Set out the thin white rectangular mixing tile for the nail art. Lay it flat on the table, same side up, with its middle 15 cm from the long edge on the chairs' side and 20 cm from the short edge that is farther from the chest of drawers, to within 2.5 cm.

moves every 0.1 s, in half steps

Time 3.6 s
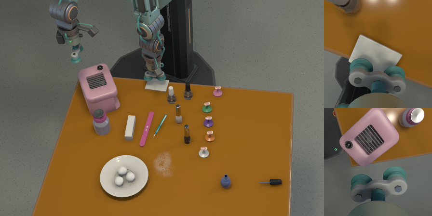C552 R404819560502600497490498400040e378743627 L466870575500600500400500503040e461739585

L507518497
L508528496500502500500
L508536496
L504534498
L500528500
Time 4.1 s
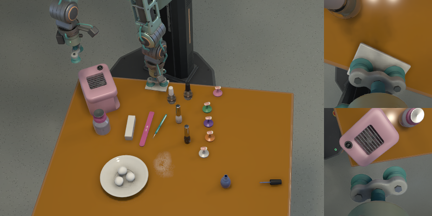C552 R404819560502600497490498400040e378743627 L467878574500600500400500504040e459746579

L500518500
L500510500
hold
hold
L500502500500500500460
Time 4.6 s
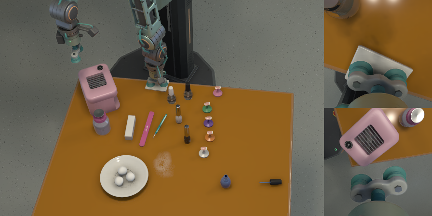C552 R404819560502600497490498400040e378743627 L467879574500600500400500504040e458749577

hold
hold
hold
hold
hold
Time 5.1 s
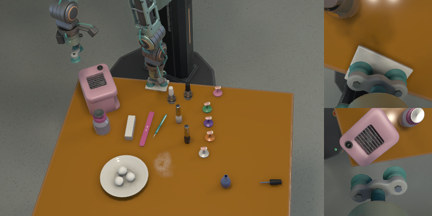C552 R404819560502600497490498400040e378743627 L467879574500600500400500504000e458749577

hold
hold
L500490500
L500474500
L500448500
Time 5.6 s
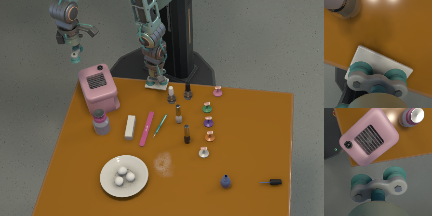C552 R404819560502600498490498400040e378743627 L467876574500600500400500504000e459747579

L502426501
L507408497
L515402489
L541420468
L566450449
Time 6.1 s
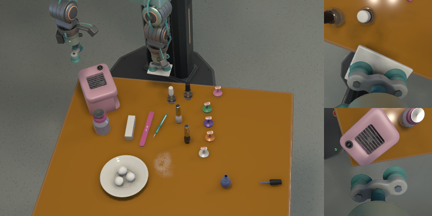C552 R404819560502600497490498400040e378743627 L473853570500600500400500503000e473727593

L583482437
L588502433500502497500
L591508432
L590508434498500499500
L590510434
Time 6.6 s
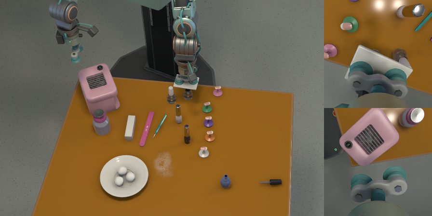C552 R404819560502600497490498400040e378743627 L496854552499600500400499504000e491728582

L590510434
L588510433
L588508433
L590508434
L590508434
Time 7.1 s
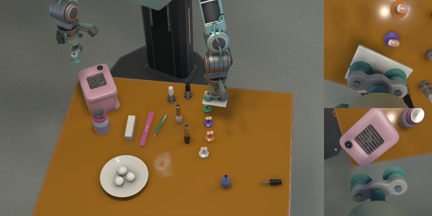C552 R404819560502600497490498400040e378743628 L520856534499600500400499504000e506734572

L590510434
L587512435498500499500
L585524438
L577540445
L554562460
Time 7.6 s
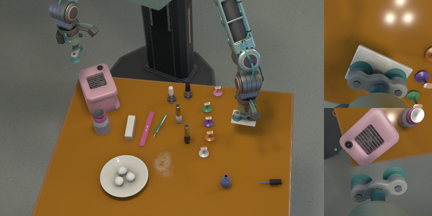C552 R404819560502600497490498400040e378743628 L542863518500600501400500504000e520747563

L529574477
L511568491
L502552497498498499500
L497536500
L499526502
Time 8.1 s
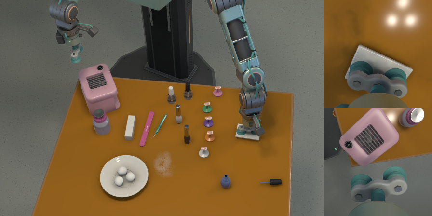C552 R404819560502600497490498400040e378743628 L544878515500600500400500503000e523760555

L500518500
L500510500
hold
hold
hold
L500506500498500499530
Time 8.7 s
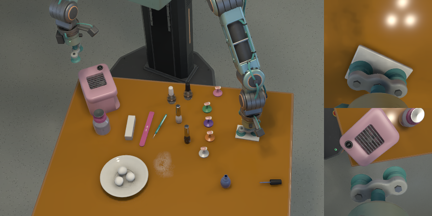C552 R404819560502600497490498400040e378743627 L544879515500600500400500503000e524761555

hold
hold
hold
hold
hold
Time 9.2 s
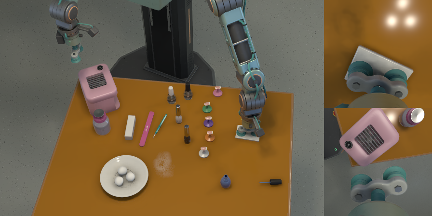C552 R404819560502600497490498400040e378743627 L544879515500600499400500503040e524761555

L499496502498500499500
L499486502494500498500
L499468502488500496500
L498448506479500492500
L495432511473500490500
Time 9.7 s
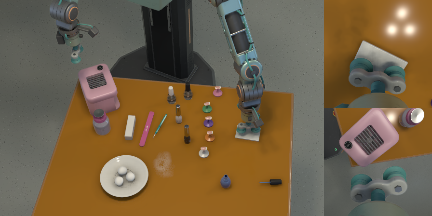C552 R404819560502600498490498400040e378743627 L544871516504599487400505503040e522754558

L492426519470500490500
L492428524468500489500
L490432530469500488500
L487438538469500488500e468442548
L484442545468500489500e472448549
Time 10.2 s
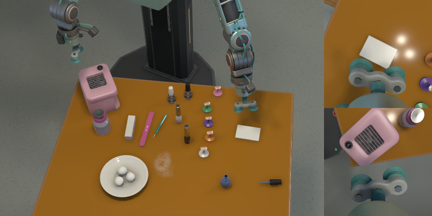C552 R404819560502600498490498400040e378743627 L541853524513590459401515500040e515736571

L482450549470500490500
L483460547474500491500
L487472538480500493500
L491482526486500495500
L495492514
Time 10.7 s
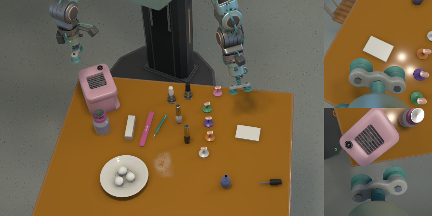C552 R404819560502600498490498400040e378743627 L538845534519580442402521497040e512728580

L499498504498500499500
L500500500
hold
hold
hold
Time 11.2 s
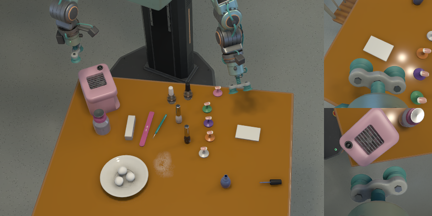C552 R404819560502600497490498400040e378743627 L538845535519579442402521497040e511728581

hold
hold
hold
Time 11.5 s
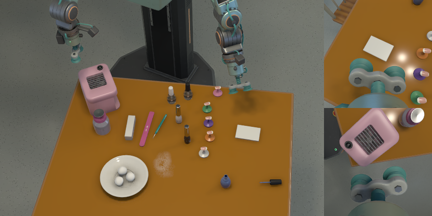C552 R404819560502600497490498400040e378743627 L538845535519579442402521497040e511728581

hold
hold
hold
hold
hold
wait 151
done
